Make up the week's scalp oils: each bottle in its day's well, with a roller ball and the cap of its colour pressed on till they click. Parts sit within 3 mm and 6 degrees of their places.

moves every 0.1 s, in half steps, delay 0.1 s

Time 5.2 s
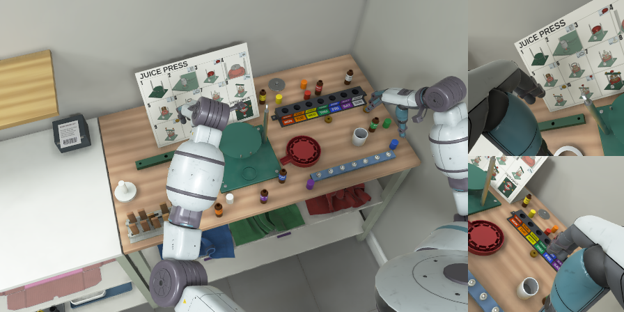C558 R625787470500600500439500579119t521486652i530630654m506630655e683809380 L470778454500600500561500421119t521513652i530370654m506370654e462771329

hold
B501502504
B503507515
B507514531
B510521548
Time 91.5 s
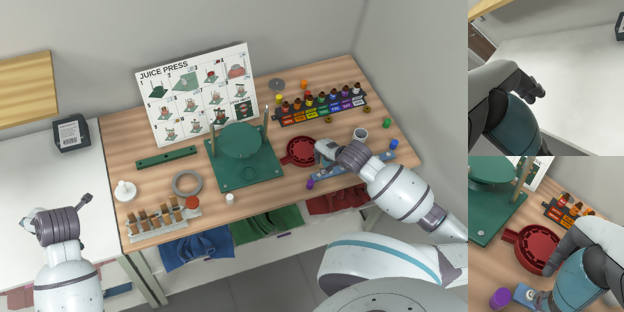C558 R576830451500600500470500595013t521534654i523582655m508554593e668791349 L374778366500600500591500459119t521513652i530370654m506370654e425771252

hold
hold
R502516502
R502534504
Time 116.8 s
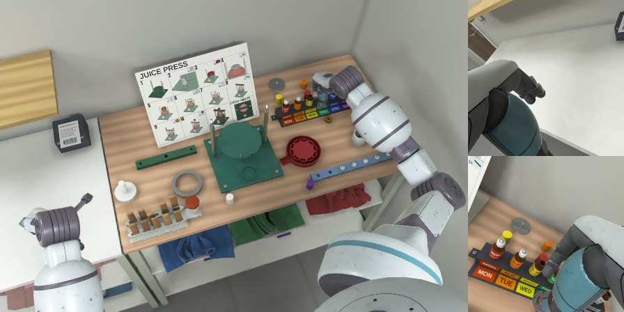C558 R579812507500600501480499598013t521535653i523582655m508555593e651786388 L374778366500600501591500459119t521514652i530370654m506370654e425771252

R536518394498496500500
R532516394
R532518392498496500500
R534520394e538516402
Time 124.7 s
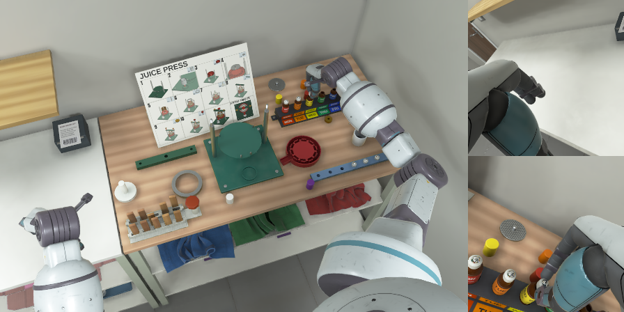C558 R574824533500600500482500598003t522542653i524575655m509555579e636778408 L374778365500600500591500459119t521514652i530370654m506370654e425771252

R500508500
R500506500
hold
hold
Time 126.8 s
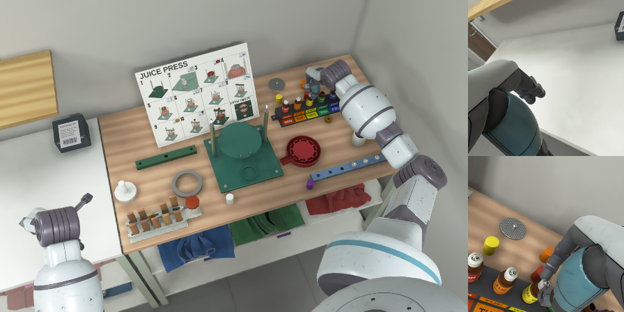C558 R574825533500600500482500598002t517542652i524573654m509555579e636778408 L374778366500600500591500459119t521514652i530370654m506370654e425771252

Rt506516495i502485495
hold
Rt505515496i502486496
Ri502486496
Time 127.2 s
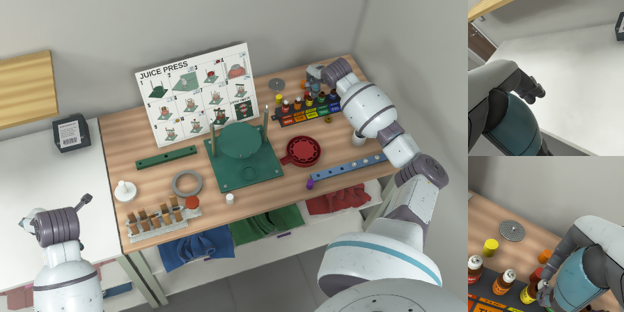C558 R574823533500600501482499598002t518542653i524574654m509555579e636778408 L374778365500600501591500459119t521514652i530370654m506370654e425771252

Rt504514496
R500498500i502487495m500501500
R500492500t503514496
R500484500
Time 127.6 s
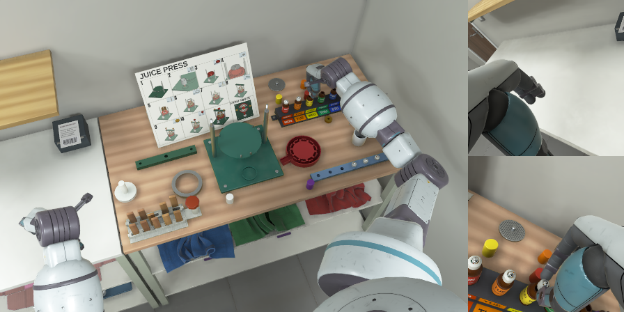C558 R574823533500600500482500598003t519542653i524574654m509556579e636777408 L374778365500600501591500459119t521514652i530370654m506370654e425771252

R500476500i502487496
R500472500
R500474500
R500480500
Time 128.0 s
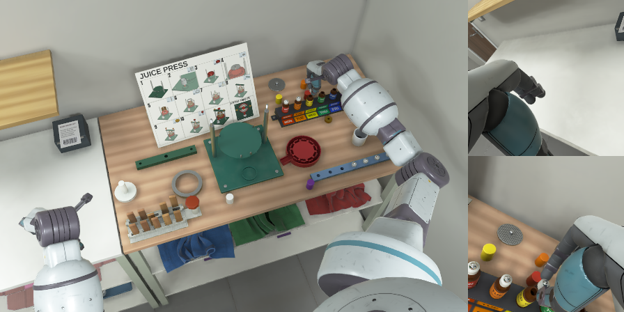C558 R574818533500600501482499598003t519542653i524574655m509556579e637776409 L374778366500600501591500459119t521514652i530370654m506370654e425771252

R500490500
hold
hold
R500500500
hold
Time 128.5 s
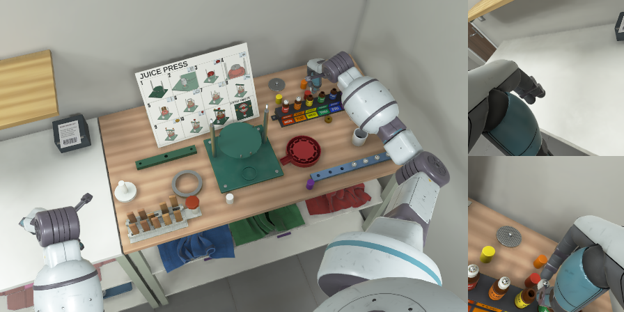C558 R574816533500600500482500598003t519542653i524574655m509556579e637776409 L374778366500600500591500459119t521514652i530370654m506370654e425771252

R500504500
R500512500
R500522500t502513496
R498530500
R498532500
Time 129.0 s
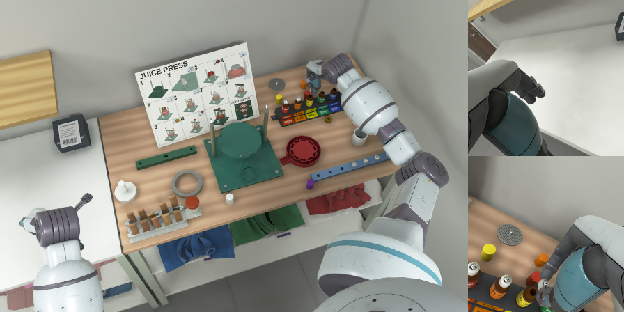C558 R574819533500600500482500598003t518542653i524574655m509556579e637776409 L374778365500600501591500459119t521514652i530370654m506370654e425771252

R500526500
R500518500
R500514500
R500512500
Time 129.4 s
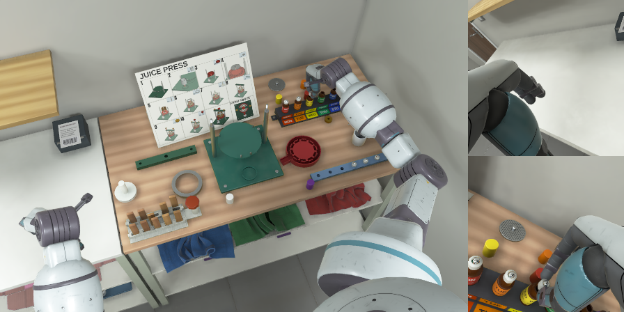C558 R574824533500600500482500598003t518542653i524574655m509556579e636778408 L374778366500600500591500459119t521514652i530370654m506370654e425771252

R500510500
R500508500
hold
hold
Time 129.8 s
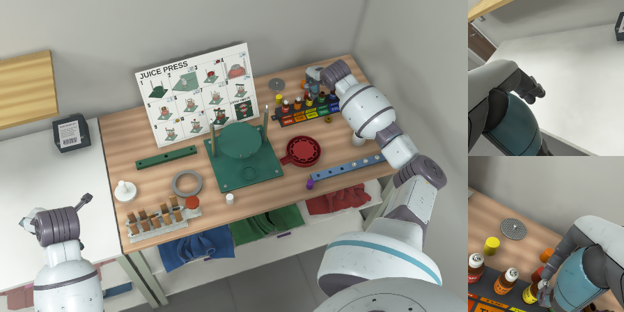C558 R574826533500600500482500598003t518542653i524574655m509556579e636779408 L374778366500600500591500459119t521514652i530370654m506370654e425771252

hold
R502500500t502514496i503485495
Rt502511497i502488496
Rt501504499i501496499
R502500500t501500500i499501500
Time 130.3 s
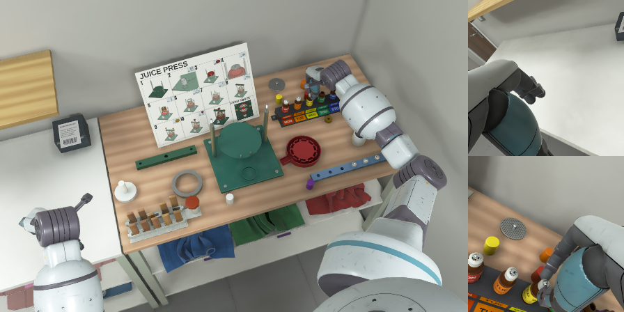C558 R574826533500600500482500598003t517542653i524574655m509556579e636779408 L374778366500600501591500459119t521514652i530370654m506370654e425771252

Rt500499500
Ri499501500
Rt501499500i500501500
Rt501497500i500503500
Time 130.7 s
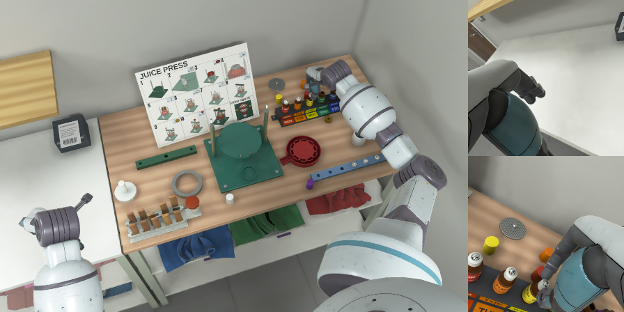C558 R574826533500600500482500598006t518540653i524576655m509556579e636779408 L374778365500600501591500459119t521514652i530370654m506370654e425771252

Rt501496500i500503500
Rm500500501
Rt501499500m500501504
Rt502500500m500498508
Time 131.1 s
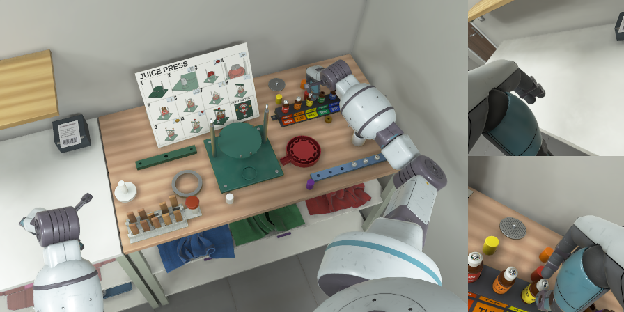C558 R574826533500600500482500598011t518537653i524579655m509556579e636779408 L374778366500600500591500459119t521514652i530370654m506370654e425771252

Rm500498510
Rt502500500
Rm500501504
Rm500500503
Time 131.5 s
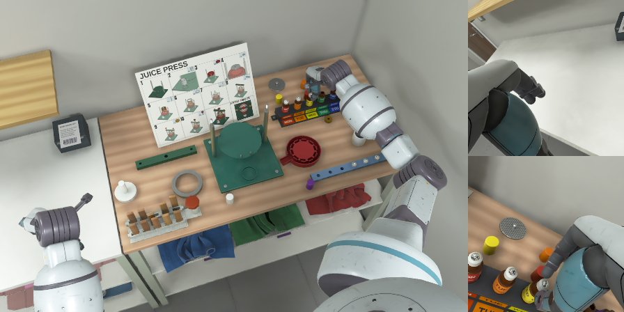C558 R574826533500600500482500598010t521537653i524579655m509554589e636779408 L374778366500600500591500459119t521514652i530370654m506370654e425771252

hold
R500498500m500500502
R500494500
R500490500t500502500i500497500m500500501
R500488500t500504500i500495500
